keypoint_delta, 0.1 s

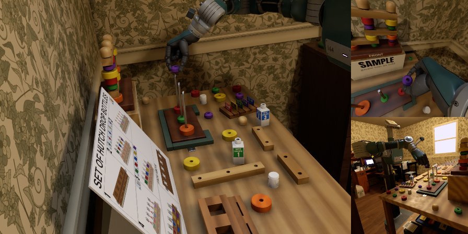R -40 377 1120, -22 91 -34, -85 -1 52, 17, tips 16 23 125, 16 64 125, 7 45 62, -10 43 56, -22 41 51. Base. Camera 572, -5 45 89, 100 10 0

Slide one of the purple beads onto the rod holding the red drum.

R496505496486499508512500493t501512498i501489497m500500500r500500500l501499501
